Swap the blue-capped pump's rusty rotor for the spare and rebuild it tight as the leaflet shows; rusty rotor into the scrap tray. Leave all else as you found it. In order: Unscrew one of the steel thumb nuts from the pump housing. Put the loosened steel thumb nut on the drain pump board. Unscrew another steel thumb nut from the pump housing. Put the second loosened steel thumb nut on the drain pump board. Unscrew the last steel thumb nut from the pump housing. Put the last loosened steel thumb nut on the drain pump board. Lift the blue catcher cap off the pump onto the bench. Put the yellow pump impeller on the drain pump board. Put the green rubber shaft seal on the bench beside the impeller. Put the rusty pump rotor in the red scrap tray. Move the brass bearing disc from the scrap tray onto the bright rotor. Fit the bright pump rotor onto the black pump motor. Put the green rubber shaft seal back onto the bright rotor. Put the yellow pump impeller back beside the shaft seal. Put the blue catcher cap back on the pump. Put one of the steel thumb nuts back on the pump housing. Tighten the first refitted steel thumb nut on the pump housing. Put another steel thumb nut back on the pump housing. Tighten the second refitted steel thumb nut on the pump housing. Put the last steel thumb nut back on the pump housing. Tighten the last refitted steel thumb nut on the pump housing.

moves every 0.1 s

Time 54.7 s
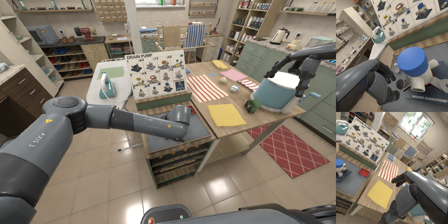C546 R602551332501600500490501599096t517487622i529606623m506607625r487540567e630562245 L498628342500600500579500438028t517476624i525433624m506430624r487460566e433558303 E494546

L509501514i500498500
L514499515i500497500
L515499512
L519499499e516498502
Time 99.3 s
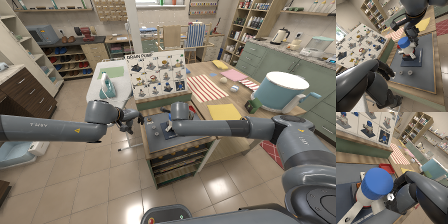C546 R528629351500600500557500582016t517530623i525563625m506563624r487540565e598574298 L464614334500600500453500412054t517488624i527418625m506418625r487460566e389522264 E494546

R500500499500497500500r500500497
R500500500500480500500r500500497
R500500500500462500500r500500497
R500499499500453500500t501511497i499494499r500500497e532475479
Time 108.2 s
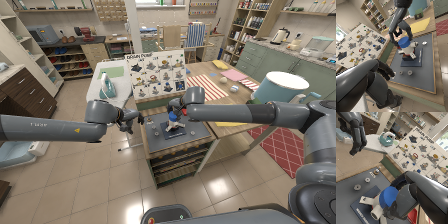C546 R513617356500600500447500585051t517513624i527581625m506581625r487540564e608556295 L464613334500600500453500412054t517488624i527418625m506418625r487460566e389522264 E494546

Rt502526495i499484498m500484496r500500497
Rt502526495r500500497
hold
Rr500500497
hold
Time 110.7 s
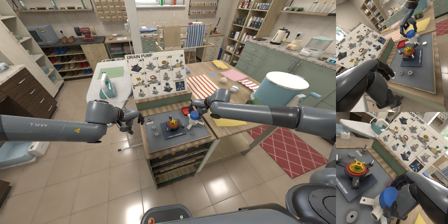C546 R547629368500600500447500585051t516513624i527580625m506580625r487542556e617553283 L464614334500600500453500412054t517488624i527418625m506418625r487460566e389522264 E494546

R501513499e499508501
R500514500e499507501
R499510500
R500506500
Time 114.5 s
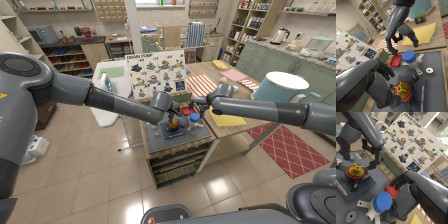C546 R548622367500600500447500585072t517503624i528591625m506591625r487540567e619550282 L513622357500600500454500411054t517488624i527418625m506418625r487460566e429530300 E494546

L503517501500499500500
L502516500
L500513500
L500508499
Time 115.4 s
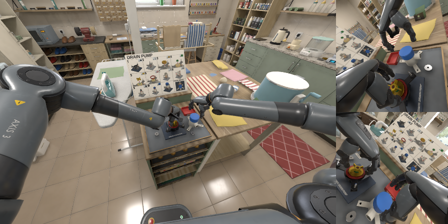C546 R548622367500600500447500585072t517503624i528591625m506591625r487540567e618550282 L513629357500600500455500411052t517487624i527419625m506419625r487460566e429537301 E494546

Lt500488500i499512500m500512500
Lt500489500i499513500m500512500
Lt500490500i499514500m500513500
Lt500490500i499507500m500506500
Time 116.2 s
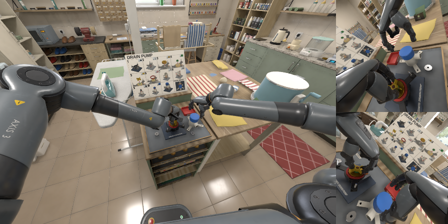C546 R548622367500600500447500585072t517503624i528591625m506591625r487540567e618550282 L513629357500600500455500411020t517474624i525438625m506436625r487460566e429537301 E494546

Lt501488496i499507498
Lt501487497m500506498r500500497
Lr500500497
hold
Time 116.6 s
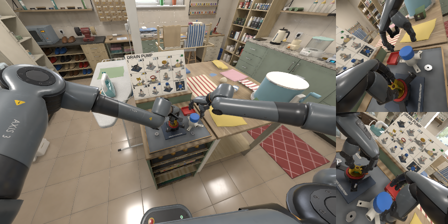C546 R548622367500600500447500585072t517503624i528591625m506591625r487540567e618550282 L513629357500600500455500411018t517472623i525439625m506437624r487460562e429537301 E494546

Lr500500497
hold
L500497500
L500494500r500499498
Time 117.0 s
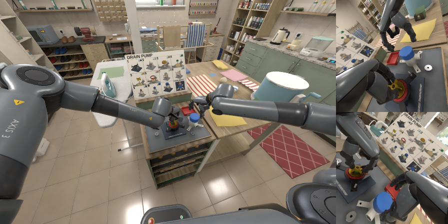C546 R548622367500600500447500585072t517503624i528591625m506591625r487540567e618550282 L513628357500600501455500411018t517472623i525439625m506437625r487460559e429537301 E494546

L500489500
L500485499e500485497
L498484499r500499498
L494487497
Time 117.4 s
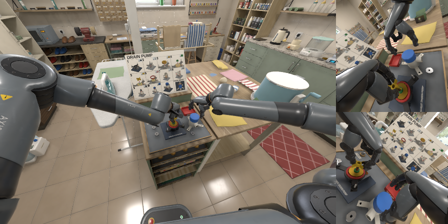C546 R548622367500600500447500585072t517503624i528591625m506591625r487540567e618550282 L513622357500600501455501411018t517472623i525439625m506437625r487458557e429532300 E494546

L481492491499502500500
L468496484500503500500
L460503477500504500500
L461512472499504500500e464503482
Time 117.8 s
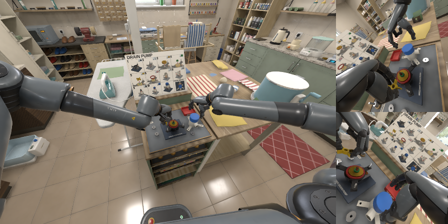C546 R548622367500600500447500585072t517503624i528591625m506591625r487540567e619550282 L499622349500600501451501413018t517472623i525439625m506437625r487458556e417530295 E494546

L470525470499503500500e470515486
L479537469500503500500e475527490
L485542469500503500500
L487540471499503500500
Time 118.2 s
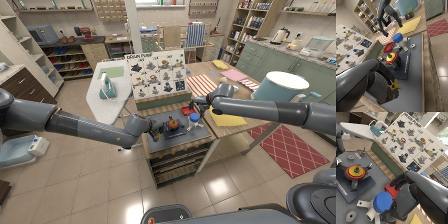C546 R548622367500600500447500585072t517503624i528591625m506591625r487540567e618549282 L490637336500600500447500415018t517472623i525439625m506437625r487458556e405539289 E494546

L490529480
L493519488500501500500
L497515495
L500514499
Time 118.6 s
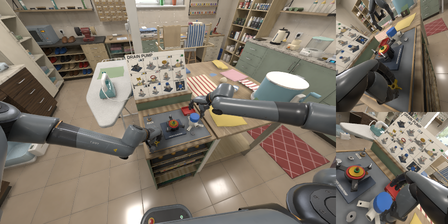C546 R548622367500600500447500585072t517503624i528591625m506591625r487540567e619549282 L487646331500600500446500416018t517472623i525439625m506437625r487458556e401548287 E494546

L501510500
L500506500
L500503500
hold
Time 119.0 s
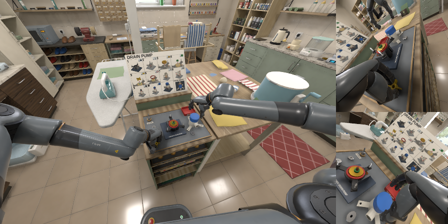C546 R548622367500600500447500585072t517503624i528591625m506591625r487540567e619549282 L488648332500600500446500416018t517472623i525439625m506437625r487458556e402551288 E494546

hold
hold
Lt500494499i500503500m500503499
Lt500499500i500499500m500500501
Lt500501500m500499500
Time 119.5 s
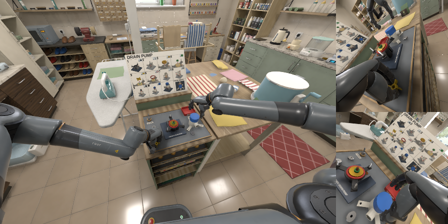C546 R548622367500600500447500585072t517503624i528591625m506591625r487540567e619549282 L488648332500600500446500416019t517473624i525439625m506437625r487458556e402551288 E494546

Lt500501500i500497500m500498500
Lt500502500i500498500m500497500
Lt500503500i500497500m500497500
Lt500508500i501489500m500491500r500501504
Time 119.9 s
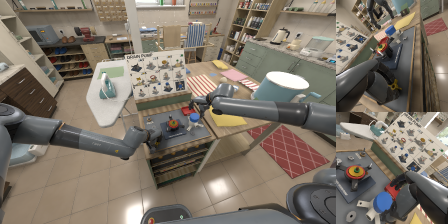C546 R548622367500600500447500585072t517503624i528591625m506591625r487540567e618549282 L488648332500600500446500416023t517474623i525436624m506434625r487458556e401551288 E494546

Lt500509500i501488500m500491499r500502506
Lt500509501i501488500m500491500r500502506
Lt500507500i501492500m500496500r500501506
L499499499t500511500i501490499m500496500r500500505
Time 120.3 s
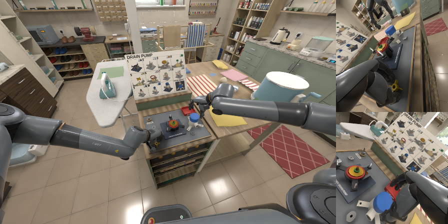C546 R548622367500600500447500585072t517503624i528591625m506591625r487540567e618549282 L488648332500600500446500416041t517482623i526423624m506425624r487460564e401551288 E494546

L499495499t500511500i500497500m500498500
L500486500t500505500i500501500e500486500
L500475500t500497500e500476499
L501472500t500494500
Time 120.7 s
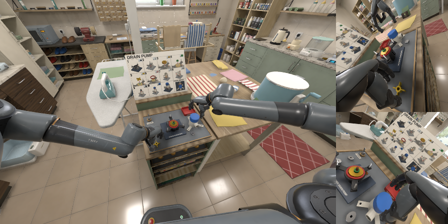C546 R548622367500600500447500585072t517503624i528591625m506591625r487540567e619550282 L487640331500600501446501416049t517488623i526422624m506423624r487460566e401545287 E494546

L500481499
L500490500t500497500
L500496500
hold
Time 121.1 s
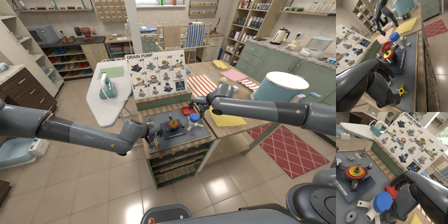C546 R548622367500600500447500585072t517503624i528591625m506591625r487540567e619550282 L488636331500600500446500416045t517484623i526423624m506423624r487460566e401541286 E494546

hold
L500500500
Li500499501m500501500
Lt500506501i501492502m500509497
Lt500517501i502482502m500525480
Lt500525499i502476499m500531461
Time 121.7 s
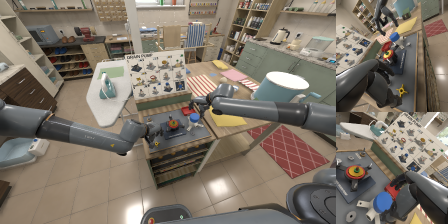C546 R548622367500600500447500585072t517503624i528591625m506591625r487540567e619550282 L488636331500600500446500416052t517494625i527410627m506441613r487460566e401541286 E494546

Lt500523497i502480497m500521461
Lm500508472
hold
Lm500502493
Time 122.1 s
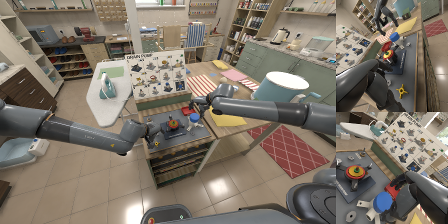C546 R548622367500600500447500585072t517503624i528591625m506591625r487540567e618550282 L488636331500600500446500416070t517512622i529396624m506455578r487460566e401541286 E494546

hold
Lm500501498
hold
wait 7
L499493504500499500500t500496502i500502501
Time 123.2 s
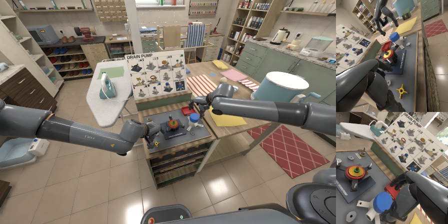C546 R548622367500600500447500585072t517503624i528591625m506591625r487540567e619550282 L488636331500600500446500416070t517513621i529396624m506457575r487460567e401541286 E494546

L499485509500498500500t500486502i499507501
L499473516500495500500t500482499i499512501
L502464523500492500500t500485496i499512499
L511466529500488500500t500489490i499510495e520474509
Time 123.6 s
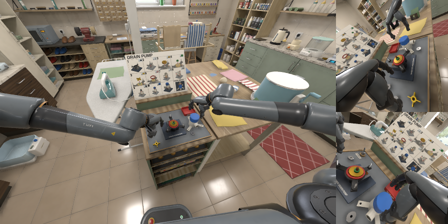C546 R548622367500600500447500585072t517503624i528591625m506591625r487540567e619550282 L488624340500600500454500411045t517494621i528409625m506457575r487460567e402533286 E494546

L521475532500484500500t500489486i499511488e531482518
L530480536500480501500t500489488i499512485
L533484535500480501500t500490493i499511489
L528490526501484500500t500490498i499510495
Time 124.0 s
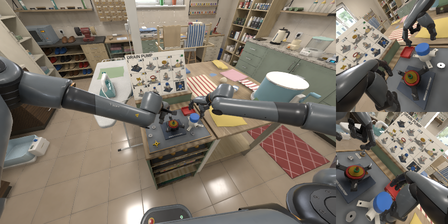C546 R548622367500600500447500585072t517503624i528591625m506591625r487540567e618550282 L500616354500600500480500402025t517481608i527424610m506456575r487460567e418528295 E494546

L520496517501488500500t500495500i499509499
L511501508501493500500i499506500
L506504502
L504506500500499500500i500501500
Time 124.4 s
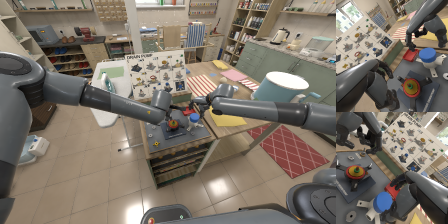C546 R548622367500600500447500585072t517503624i528591625m506591625r487540567e619550282 L505617357500600500489500401017t517477608i526431609m506456575r487460567e426530299 E494546

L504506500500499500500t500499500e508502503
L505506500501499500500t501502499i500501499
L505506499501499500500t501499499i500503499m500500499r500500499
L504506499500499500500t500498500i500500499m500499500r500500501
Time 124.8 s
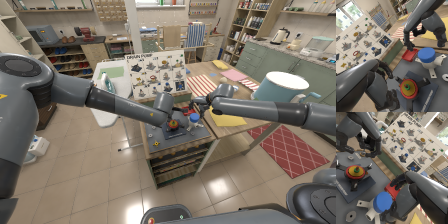C546 R548622367500600500447500585072t517503624i528591625m506591625r487540567e618550282 L507620357500600500491500400016t518477607i526433609m506456575r487460566e428531300 E494546

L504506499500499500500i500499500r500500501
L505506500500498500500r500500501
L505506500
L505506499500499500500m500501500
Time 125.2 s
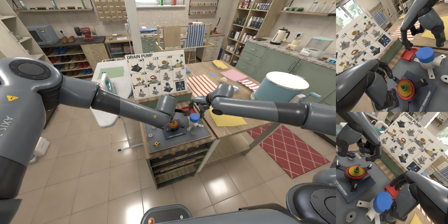C546 R548622367500600500447500585072t517503624i528591625m506591625r487540567e618550282 L509622357500600500493500400015t517475608i526432609m506456575r487460567e431533301 E494546

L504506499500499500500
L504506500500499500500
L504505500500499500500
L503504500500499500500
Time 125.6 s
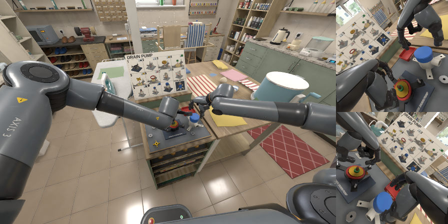C546 R548622367500600500447500585072t517503624i528591625m506591625r487540567e619550282 L511625357500600500494500400015t517475608i526432609m506457575r487460567e433535302 E494546

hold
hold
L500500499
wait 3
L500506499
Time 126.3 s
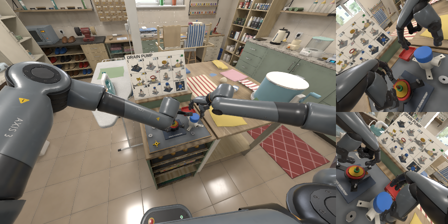C546 R548622367500600500447500585072t517503624i528591625m506591625r487540567e618550282 L511625357500600500495500400015t517475608i526432609m506457575r487460567e434536302 E494546

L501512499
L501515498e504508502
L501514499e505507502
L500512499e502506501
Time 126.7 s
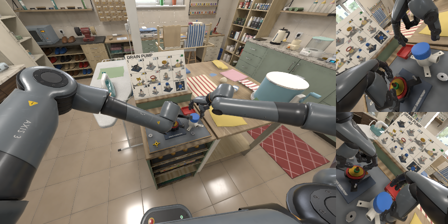C546 R548622367500600500447500585072t517503624i528591625m506591625r487540567e618550282 L512631356500600500495500400015t517475608i526432609m506457575r487460567e435539303 E494546

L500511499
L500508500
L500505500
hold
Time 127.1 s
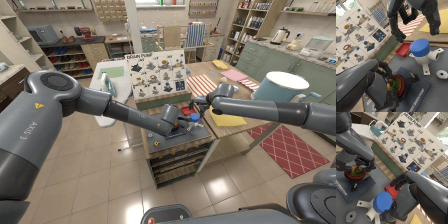C546 R548622367500600500447500585072t517503624i528591625m506591625r487540567e619549282 L512634356500600500495500400014t517475608i526432609m506457575r487460567e436541303 E494546

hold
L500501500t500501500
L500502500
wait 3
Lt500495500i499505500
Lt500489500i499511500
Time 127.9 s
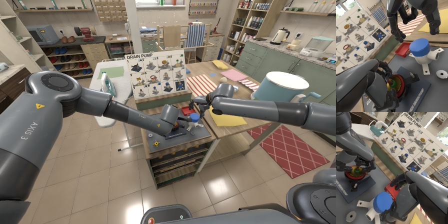C546 R548622367500600500447500585072t517503624i528591625m506591625r487540567e619549282 L512634356500600500495500400014t517475607i526432608m506457575r487460567e436541303 E494546

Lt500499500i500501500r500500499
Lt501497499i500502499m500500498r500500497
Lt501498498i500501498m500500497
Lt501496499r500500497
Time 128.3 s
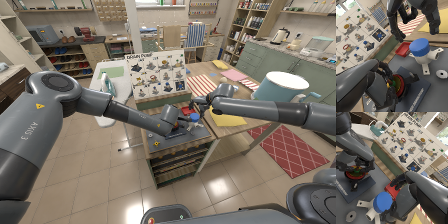C546 R548622367500600500447500585072t517503624i528591625m506591625r487540567e618549282 L512635356500600500495500400006t518469606i525438607m506457573r487460565e436541303 E494546

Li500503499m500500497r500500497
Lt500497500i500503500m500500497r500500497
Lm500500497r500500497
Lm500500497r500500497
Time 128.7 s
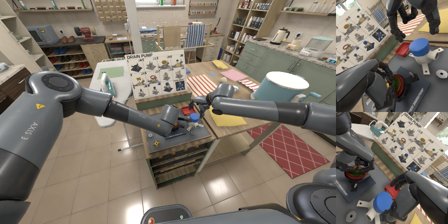C546 R548622367500600500447500585072t517503624i528591625m506591625r487540567e618549282 L512635356500600500495500400003t517468606i525439608m506456570r487460561e436542303 E494546

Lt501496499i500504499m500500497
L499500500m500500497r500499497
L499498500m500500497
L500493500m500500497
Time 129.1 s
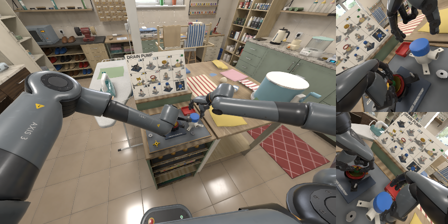C546 R548622367500600500447500585072t517503624i528591625m506591625r487540567e618549282 L512634356500600500495500400003t517467607i525439608m506456566r487459558e435541303 E494546

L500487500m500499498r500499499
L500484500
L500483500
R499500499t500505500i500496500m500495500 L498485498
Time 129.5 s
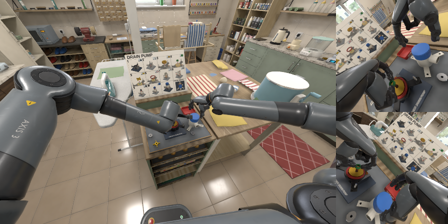C546 R548622367500600500447500585072t517503624i528591625m506591625r487540567e618549282 L512628356500600500495500400004t517467607i525439608m506456564r487458557e434538302 E494546

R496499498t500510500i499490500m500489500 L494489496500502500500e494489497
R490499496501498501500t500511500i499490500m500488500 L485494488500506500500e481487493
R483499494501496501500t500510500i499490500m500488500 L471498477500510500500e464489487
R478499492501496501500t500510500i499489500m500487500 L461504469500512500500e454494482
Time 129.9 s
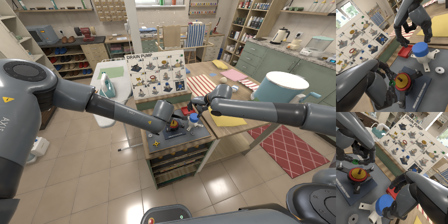C546 R544622366499600501444499583050t517513624i527580625m506579625r487540567e618550282 L505625351500600501486500401004t517467607i525439608m506455564r487458557e425533299 E494546

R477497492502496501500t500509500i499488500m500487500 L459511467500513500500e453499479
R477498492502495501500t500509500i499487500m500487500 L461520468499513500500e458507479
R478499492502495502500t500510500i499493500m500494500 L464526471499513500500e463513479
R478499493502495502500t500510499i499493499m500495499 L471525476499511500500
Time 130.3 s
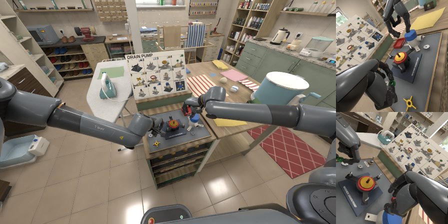C546 R534621363497600504439495579025t517524624i525566625m506564625r487540567e617552285 L488632338500600501467501405004t517467607i525439608m506455564r487458557e407536290 E494546

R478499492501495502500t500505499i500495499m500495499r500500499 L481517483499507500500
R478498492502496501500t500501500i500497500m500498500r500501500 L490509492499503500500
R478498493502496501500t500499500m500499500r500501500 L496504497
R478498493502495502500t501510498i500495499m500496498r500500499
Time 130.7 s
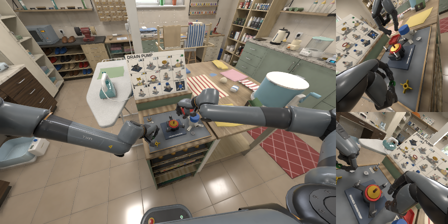C546 R524620360495600506434492575017t517529624i525562625m506561625r487541567e615555288 L483637333500600500461500408004t517467607i525439608m506455564r487458557e402538287 E494546

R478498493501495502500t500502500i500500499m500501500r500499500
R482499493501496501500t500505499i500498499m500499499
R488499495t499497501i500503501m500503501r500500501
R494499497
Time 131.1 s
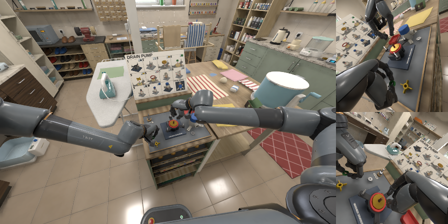C546 R516620357493600507430490571010t517533623i525561624m506560624r487540566e612558290 L482637333500600500461500408004t517467607i525439608m506455564r487458557e402538286 E494546

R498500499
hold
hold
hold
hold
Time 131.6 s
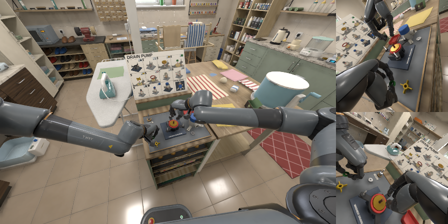C546 R516620357493599507430490571014t517531623i525562625m506562624r487540567e612558290 L482637333500600500461500408004t517467607i525439608m506455564r487458557e402538287 E494546

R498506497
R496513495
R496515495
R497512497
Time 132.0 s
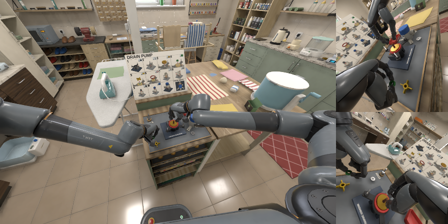C546 R514624355493600507430490571014t517531623i525562625m506562624r487540567e611561290 L482637333500600500461500408004t517467607i525439608m506455564r487458557e402538287 E494546

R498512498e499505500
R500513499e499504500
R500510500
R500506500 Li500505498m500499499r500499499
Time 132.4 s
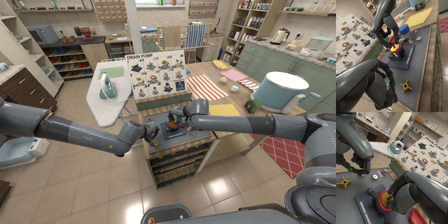C546 R514630355493600507430490571014t517531623i525562625m506562624r487540567e611564290 L482638333500600500461500408004t517467607i525439608m506455564r487458557e402539287 E494546

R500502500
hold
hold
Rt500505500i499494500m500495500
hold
